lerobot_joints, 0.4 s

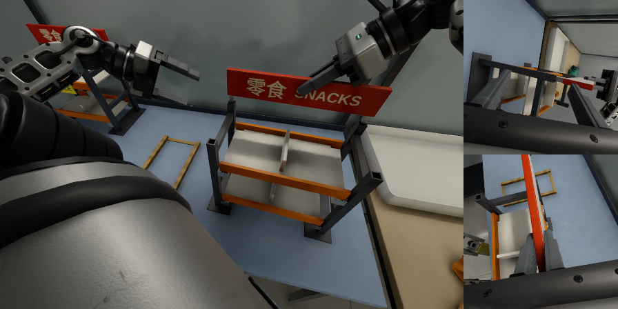R joints 89 -13 -68 43 -68 85 -62, 451 199 337, -33 60 -72, 87 48 0, 11. L joints 115 128 -105 116 -53 62 20, 317 428 292, 69 -54 -48, 23 -47 85, 84. Torso joints 443. Base. Head 45 49. Camera 95 55 533, 46 46 -75, 71 -71 0
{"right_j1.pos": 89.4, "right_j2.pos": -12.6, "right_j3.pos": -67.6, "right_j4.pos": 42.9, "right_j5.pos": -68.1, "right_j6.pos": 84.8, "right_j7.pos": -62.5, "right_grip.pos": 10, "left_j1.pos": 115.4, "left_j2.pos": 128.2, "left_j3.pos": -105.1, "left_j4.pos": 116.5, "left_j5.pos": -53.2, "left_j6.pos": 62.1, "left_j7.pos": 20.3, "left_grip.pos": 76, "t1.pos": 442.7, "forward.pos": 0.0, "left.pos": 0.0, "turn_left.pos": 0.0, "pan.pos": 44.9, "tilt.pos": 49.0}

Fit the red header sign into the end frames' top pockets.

{"right_j1.pos": 87.2, "right_j2.pos": -12.0, "right_j3.pos": -68.6, "right_j4.pos": 44.4, "right_j5.pos": -68.9, "right_j6.pos": 83.2, "right_j7.pos": -63.0, "right_grip.pos": 0, "left_j1.pos": 115.4, "left_j2.pos": 128.2, "left_j3.pos": -105.1, "left_j4.pos": 116.5, "left_j5.pos": -53.2, "left_j6.pos": 62.1, "left_j7.pos": 20.3, "left_grip.pos": 76, "t1.pos": 442.7, "forward.pos": -0.1, "left.pos": 0.0, "turn_left.pos": 0.0, "pan.pos": 44.9, "tilt.pos": 49.0}
